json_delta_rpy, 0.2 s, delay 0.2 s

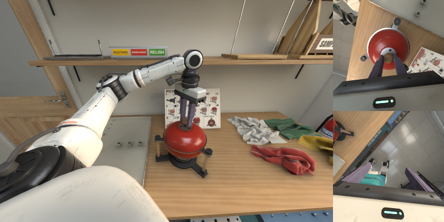R 336 -161 1258, 0 0 -100, 0 -100 0, 128. L 466 333 1092, 0 0 -100, 12 99 0, 34. Base. Head 50 30. Camera 128 69 1387, 56 66 -50, 77 -64 0

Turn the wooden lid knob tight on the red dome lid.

{"left": {"position": {"x": -0.1, "y": 0.1, "z": 1.5}, "rotation": {"roll": 0.0, "pitch": 0.0, "yaw": 8.8}, "grip": 0.39}}
